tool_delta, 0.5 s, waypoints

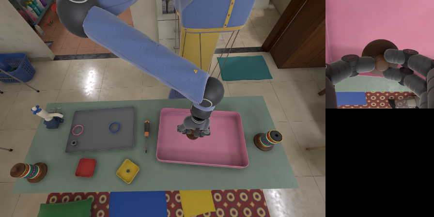R 123 729 252, 1 100 0, 100 -1 -5, 11, tips 0 -18 158, 15 16 160, -15 15 159. Base. Camera 914, -3 88 48, 100 4 0

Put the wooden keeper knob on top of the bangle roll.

R509698501499500500489t500506497i500493496m500496498 B500500500
